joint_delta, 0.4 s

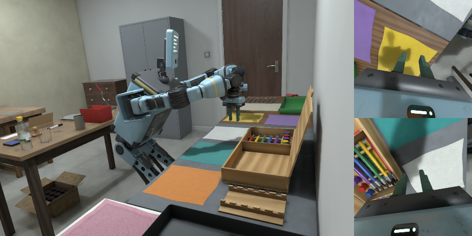R joints 134 16 -87 64 -85 99 -29, 631 -104 130, 0 0 -100, -98 21 0, 32. L joints 145 45 -100 88 -77 95 -38, 573 288 142, 1 1 -100, -98 -17 -1, 33. Torso joints 275. Base. Camera 957 -1383 495, -46 85 -25, 89 45 -9

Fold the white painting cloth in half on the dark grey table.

R500499500499500500500500 B492508500
